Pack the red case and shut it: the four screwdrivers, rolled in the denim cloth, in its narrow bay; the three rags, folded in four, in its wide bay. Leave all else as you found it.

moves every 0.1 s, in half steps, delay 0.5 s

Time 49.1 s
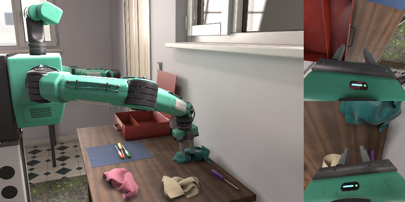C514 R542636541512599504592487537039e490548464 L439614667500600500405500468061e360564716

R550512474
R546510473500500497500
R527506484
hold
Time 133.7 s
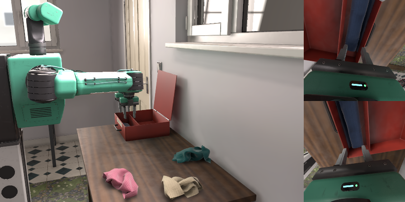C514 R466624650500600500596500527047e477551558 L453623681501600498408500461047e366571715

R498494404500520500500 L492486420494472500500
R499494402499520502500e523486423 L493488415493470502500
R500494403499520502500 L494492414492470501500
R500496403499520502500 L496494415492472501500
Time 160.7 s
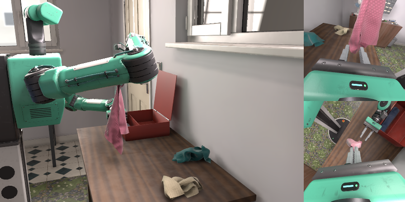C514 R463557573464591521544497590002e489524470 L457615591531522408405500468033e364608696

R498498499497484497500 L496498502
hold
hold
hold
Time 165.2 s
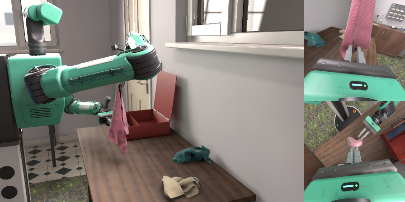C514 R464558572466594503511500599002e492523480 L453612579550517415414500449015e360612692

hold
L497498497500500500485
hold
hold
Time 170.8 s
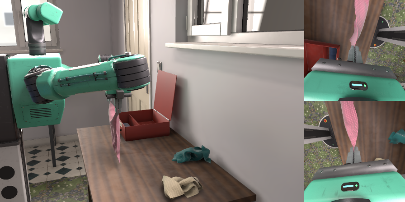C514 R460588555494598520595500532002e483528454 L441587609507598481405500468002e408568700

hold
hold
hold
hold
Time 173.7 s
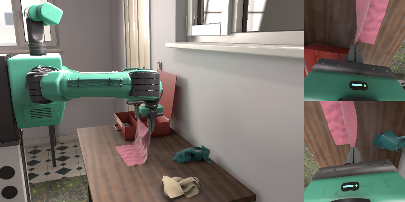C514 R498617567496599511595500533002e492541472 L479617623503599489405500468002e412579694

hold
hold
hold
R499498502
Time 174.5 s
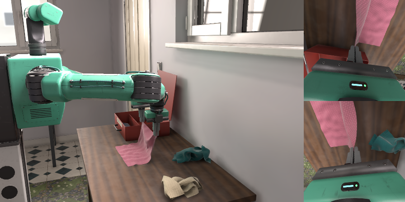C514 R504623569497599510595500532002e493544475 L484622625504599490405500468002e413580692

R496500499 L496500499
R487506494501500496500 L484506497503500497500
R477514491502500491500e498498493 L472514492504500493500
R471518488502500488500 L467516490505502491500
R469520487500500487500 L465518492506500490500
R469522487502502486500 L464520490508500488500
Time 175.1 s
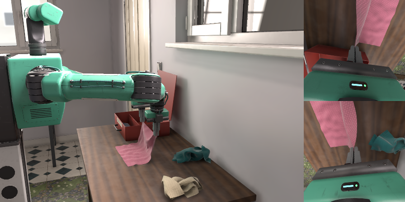C514 R504623569497599510595500532002e493544475 L484622625504599490405500468002e413580692

R466522487503502484500 L461522491507500485500
R465522486504500483500 L461522491509500484500
R465522486503500481500 L459524489509500484500
R465522486503500481500 L461522488509500484500
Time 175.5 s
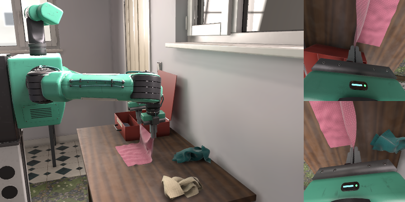C514 R500626568502599511594494532002e493544473 L480625623508599493405505468002e410582694

R463524487503500481500 L461524488509500484500
R466524487503502481500 L462524489509498484500e482514503
R469524490504502480500 L464526490509498484500
R469526490504500480500 L467526490510500482500
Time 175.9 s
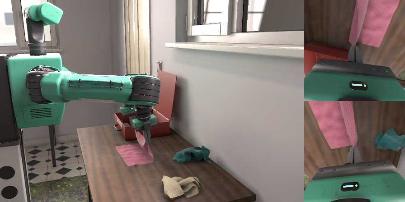C514 R493631565514598513593482531002e492546471 L472630621519598498407518468002e405585696

R472528490503500481500 L467526490510498482500
R474528491503502481500 L471526491510498482500
R475526492503502481500 L474528491511498483500
R480524493503502481500e499536520 L475526492510498485500
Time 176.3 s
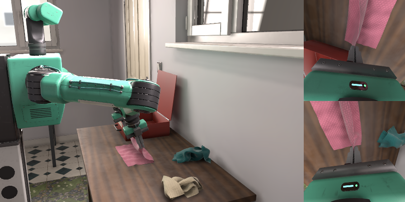C514 R486636562528595515590469530002e491551470 L463636619531595505410531469002e400589697

R481522494503502481500e499536520 L477524493509500484500
R482520493503502484500e497532516 L478522495507500485500
R484518494503500487500 L481520494505498488500
R487518494502500488500 L484518494503500490500
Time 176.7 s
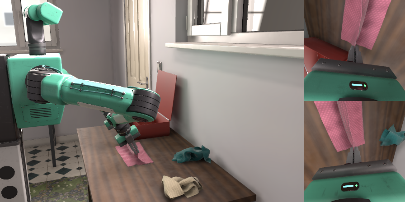C514 R480643560542589517584455528002e491559472 L456642617544589512416545471002e396594696

R488518495502500491500 L485516496505500491500
R490514497504500493500 L488514498504500493500
R491510498504500493500 L490512497504500493500
R494504500
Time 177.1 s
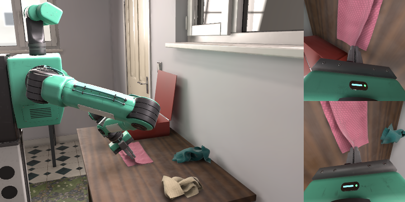C514 R476648559554582518578443526002e491567476 L452647615554582518422557474002e393600693

R496502499 L498500499
hold
L498500499498500499500
hold
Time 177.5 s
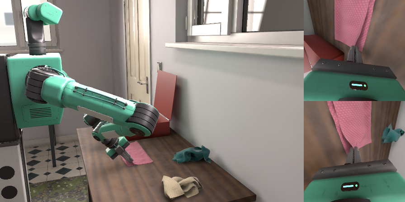C514 R473652558559578520574437525002e489573477 L449651614559578520426563475002e390603692

hold
R500498500500500500514 L497498500500500500514
hold
R498498499
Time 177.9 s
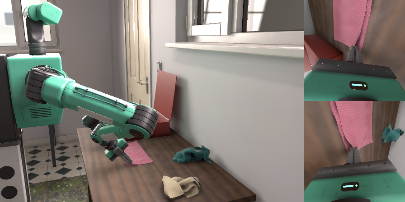C514 R473653558561577521573436524002e489574478 L448652614561577521427564476002e390604691

hold
hold
hold
R487500497497500510500 L485500496497500510500
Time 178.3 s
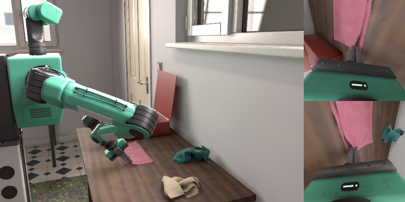C514 R473653558561577521573436525003e489574478 L448652614561577520428564475012e389604692

R474502494493500520504 L475500492492500522504
R477500491493502523500 L478498492489496525500
R485494490495504525505e503474490 L484494491489492522505
R494478485498510524500 L491480489487484518500
R501462480501518524505 L496466486484478516505e519498493
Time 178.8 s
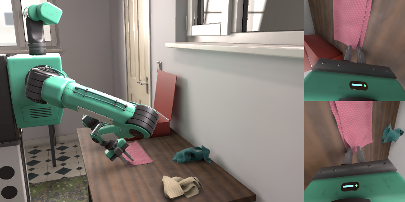C514 R472653557560578520573437525016e489574477 L448652614560577520427563475016e389604692

R505456475502520523500 L497460485483474514500
R509458471502522520500 L499464486483472514500
R513464469503526515500 L500474484485470511500
R517470470504530511504 L504484485489468507504
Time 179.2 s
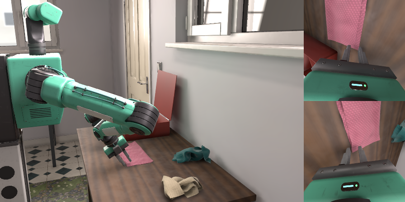C514 R468652555545588515584452525025e490571475 L443652612545588516418547467025e390603692

R521474468502532510500 L507488485492464504500
R524476465502532510500 L510488485493464505500
R528476464502534510500 L513490485492464506500e525510474
R531476463502534510503 L516490484490464505503e537490484
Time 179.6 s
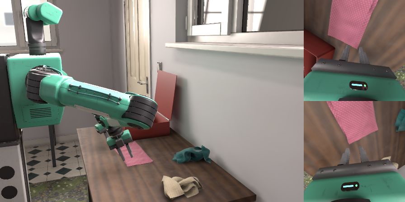C514 R470643550532594510594467510030e488562466 L443644609532594512423533445030e394604690

R535478464502534510500 L520490483490464505500e545476491
R539480463502532510500 L523490482492464506500e549470492
R544480461504532508500 L525490482492464506500e549466492
R543482458504532508503 L527492484490464505503e545464493
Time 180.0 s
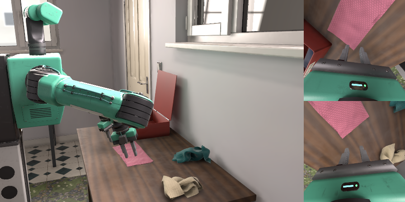C514 R476638542527596505596474486034e485558456 L446641606524596513440525424034e397609683

R546482458502532510500 L530492480490464505500e545460493
R549484460502532510500 L531492482490466505500e542464491
R552486460502532507500 L534494482490466505500e531482485
R553488459502530507503 L535494483490466505504
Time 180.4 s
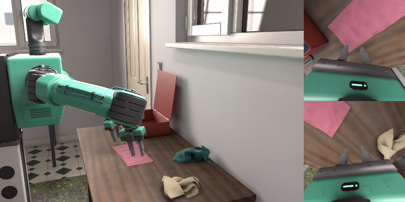C514 R484633534520598501590482461037e480554446 L451640602516598512462518409037e406605680

R553490459502530510500 L535494483493468505500
R553490459502530510500e491490489 L535496483493470505500e521498476
R555492460502528507500e495490493 L537498481492470504500e521494478
R554494461502526507503 L537498484492472504500
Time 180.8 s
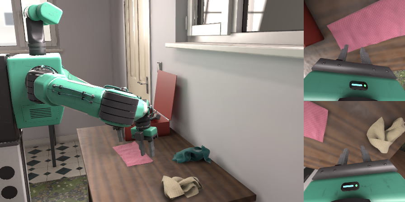C514 R496630525512599499579490439040e474551438 L458638598509599509488510401040e416597678

R554496461502524507500 L535498483493472505500
R548496465500522506500 L533498486495476503503
R528496479500514503500 L519498490497486500500
L504498498
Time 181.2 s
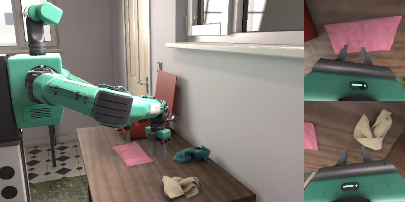C514 R508628515505600499563496422043e471549433 L467638594503600505513504401044e421597673

hold
R497498503
hold
hold
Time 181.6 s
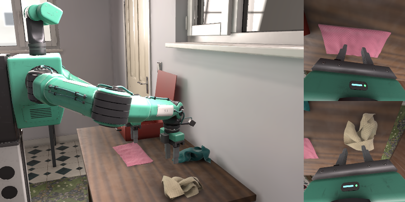C514 R520628507500600500548500413046e470549432 L475638590500600501531501405047e425598668

R497498500
hold
hold
hold
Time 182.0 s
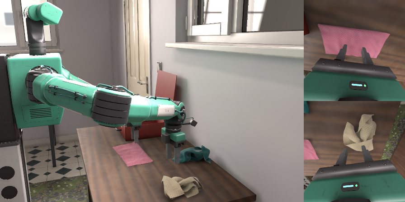C514 R520628507500600500548500412046e470549432 L475638590500600500532500405047e425598667

hold
hold
R497496503 L497498503
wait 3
L493520499500498500503
L490544499500496500505
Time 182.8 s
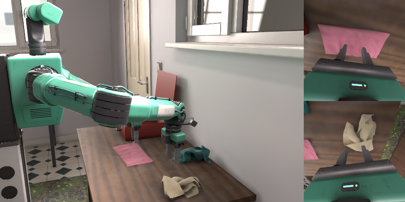C514 R520628507500600500548500412046e470549432 L475638590500600501532500405047e425598667

L492550501
L492546501498498499504
L492542501498496499500
L493536502500496500500
L496526502
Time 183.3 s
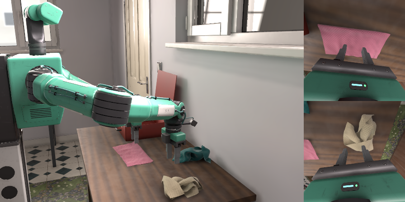C514 R520627507500600500548500412046e470549433 L475639590500600501532500405050e424599667

L497518500500498500500
L497512500
L497508500
L499504502
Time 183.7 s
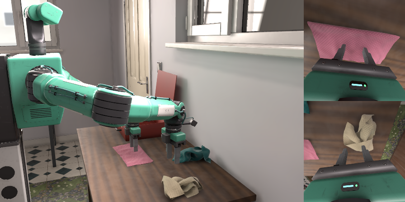C514 R520628507500600500548500412046e470549433 L473650590500600500535500406056e420604667

hold
hold
L499500502500500500492
hold
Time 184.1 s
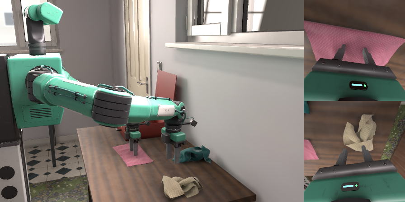C514 R520628507500600500548500412046e470549433 L473655590500600500536500407056e419606666

hold
hold
L497502500500500500492
hold
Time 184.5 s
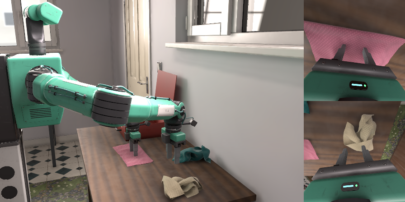C514 R520628507500600500548500412046e470549433 L473656590500600500536500407056e419606666

L499500502500500500492
hold
hold
L496502502500500500490
L496502502500500500490
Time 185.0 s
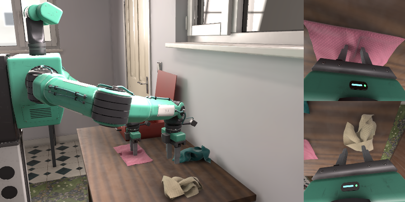C514 R520628507500600500548500412046e470549433 L473656590500600500536500407040e419606666

hold
hold
L499500502500500500493
hold
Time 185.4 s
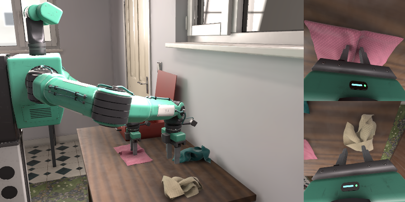C514 R520628507500600500548500412046e470549433 L473655590500600500536500407033e419606666

L496502502500500500493
hold
hold
L499502502500500500494
L499500502500500500494
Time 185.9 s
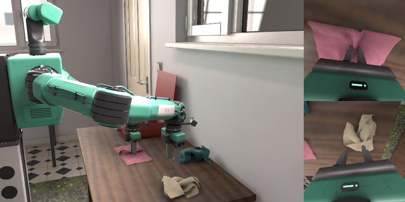C514 R520628507500600500548500412046e470549433 L473655590500600500536500407016e419606666

L496500502500500500495
L497502503500500500495
L499502502500500500495
hold
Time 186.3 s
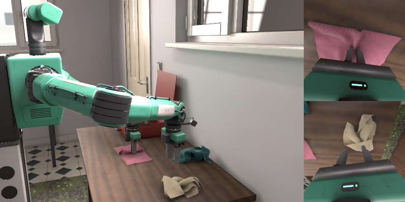C514 R520628507500600500548500412046e470549433 L473656590500600500536500407012e419606666

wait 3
L497488503e507490504
L497474503
L499464502
L497460500
L499456502
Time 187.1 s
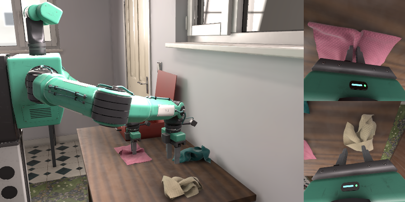C514 R520627507500600500548500412046e470549433 L473656590500600500536500407011e419606666

L499452502
L499448504
L500444506e518472507
L501440508e525450516
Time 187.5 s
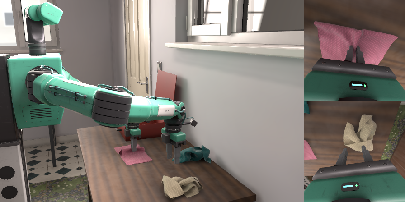C514 R520628507500600500548500412046e470549433 L473650590500600500536500407011e420604667

L501438511e526442519
L502440513e524436521
R496498502 L502440513e523438519
L502440513500502500500e519440518
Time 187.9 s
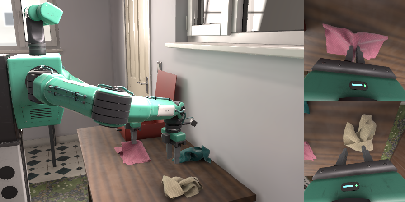C514 R520628507500600500548500412046e470549433 L473639590500600500536500407011e423600668

L501446511e516444516
L500468506e509464511
L499490502
L499498502
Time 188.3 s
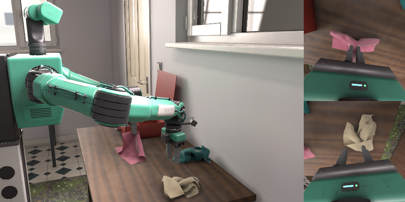C514 R520627507500600500548500412046e470549433 L474626593500600500536500407011e428588672

hold
hold
hold
hold
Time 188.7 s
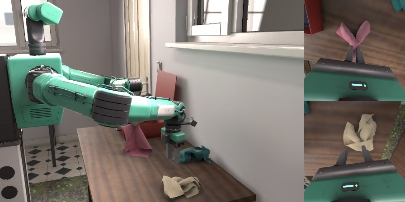C514 R520628507500600500548500412046e470549433 L475618595500600500535500406011e431577676

hold
hold
hold
hold
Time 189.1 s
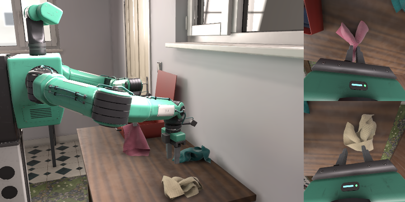C514 R520628507500600500548500412046e470549432 L475618595500600500535500406011e431577676

hold
hold
hold
hold
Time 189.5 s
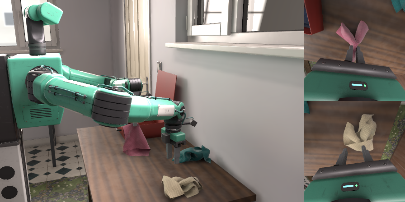C514 R520628507500600500548500412046e470549432 L475618595500600500535500406011e431577676

hold
hold
hold
hold
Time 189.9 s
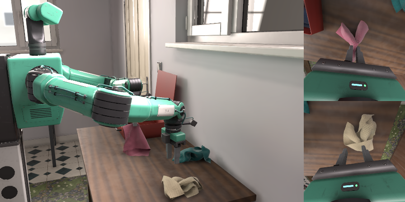C514 R520628507500600500548500412046e470549432 L475618595500600500535500406011e431577676

hold
L509512508
L521528515
L527536518
L530536517
L529538519
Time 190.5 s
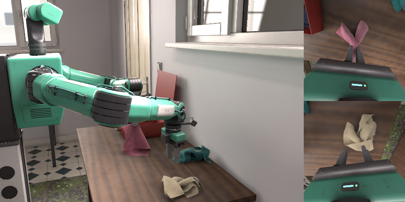C514 R520628507500600500548500412046e470549432 L475618595500600500535500406011e431577676

L529540519
L531540519
L533538517
L530540517
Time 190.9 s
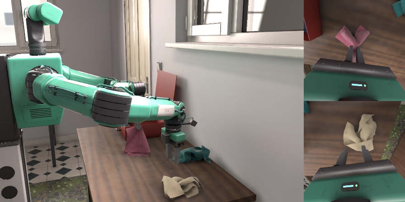C514 R520628507500600500548500412046e470549432 L480624597500600500535501406011e430579676

L529540519
L529536519
L530536517
L528536516e506504487
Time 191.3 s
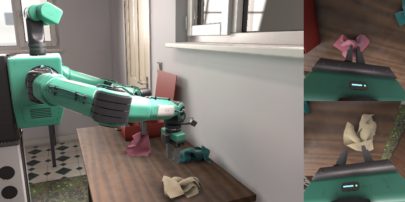C514 R520628507500600500548500412046e470549432 L487633601500600500535501406011e430581675

L525532513
L522528514
L518526513
L511514509
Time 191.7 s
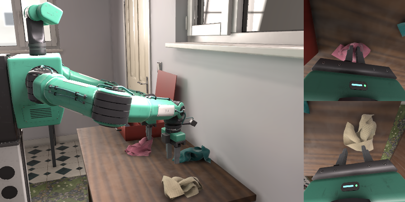C514 R520628507500600500548500412046e470549432 L495642605500600500535501406011e430584673

hold
hold
L497498500
hold
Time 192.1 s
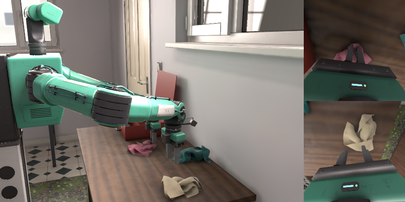C514 R520628507500600500548500412046e470549432 L501650608499600500535501406011e431586670

L497498500500500500523
hold
hold
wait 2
L499498502
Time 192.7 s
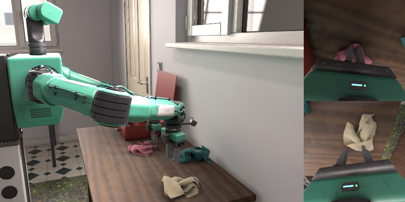C514 R520628507500600500548500412046e470549432 L502651609500600500535500406011e431586669

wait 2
R491498516500490500500 L496484502498510499500
R487498534500482500497 L493468505498522499500
R486498541500478500500 L491462508500526500500
R485500540500478500500 L489462507500528500500
R484500541500476500500 L490460505500530500500
